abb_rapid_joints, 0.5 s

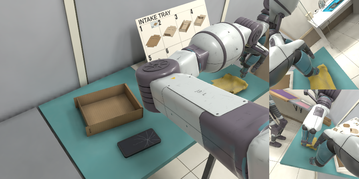R joints 34 79 -20 92 -60 77 104, 533 -542 89, -12 7 -99, 24 97 4, 27, tips 21 25 153, 22 91 155, 8 54 92. L joints 93 -11 -89 82 67 -54 -7, 489 -474 80, 9 -1 -100, 14 99 0, 27, tips 22 -25 153, 22 -91 155, 9 -54 93. Torso joints 466. Base. Camera 164 459 710, 58 -50 -65, -66 -75 -1
T_ROB_R: MoveAbsJ [34.4,79.3,-19.5,91.7,-60.5,76.7,103.7], vmax, fine, tool0;
T_ROB_R: g_MoveTo 27.0;
T_ROB_R: Set_thumb [21.4,25.0,152.8];
T_ROB_R: Set_index [22.3,90.7,154.7];
T_ROB_R: Set_middle [8.1,54.1,92.3];
T_ROB_L: MoveAbsJ [93.3,-11.3,-89.4,82.0,67.3,-54.5,-6.6], vmax, fine, tool0;
T_ROB_L: g_MoveTo 27.2;
T_ROB_L: Set_thumb [21.5,-25.0,153.4];
T_ROB_L: Set_index [22.0,-90.8,154.7];
T_ROB_L: Set_middle [8.6,-54.4,93.2];
Set_torso [466.3];
Set_base [0.0,0.0,0.0];

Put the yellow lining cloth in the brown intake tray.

T_ROB_R: MoveAbsJ [45.4,74.9,-27.1,91.3,-65.3,79.7,106.9], vmax, fine, tool0;
T_ROB_R: g_MoveTo 26.9;
T_ROB_R: Set_thumb [21.8,24.2,152.8];
T_ROB_R: Set_index [22.2,90.3,154.7];
T_ROB_R: Set_middle [8.0,54.2,92.6];
T_ROB_L: MoveAbsJ [93.2,-11.3,-89.5,81.9,67.3,-54.4,-6.6], vmax, fine, tool0;
T_ROB_L: g_MoveTo 27.0;
T_ROB_L: Set_thumb [21.6,-24.5,153.1];
T_ROB_L: Set_index [21.8,-90.6,154.6];
T_ROB_L: Set_middle [8.6,-54.6,93.3];
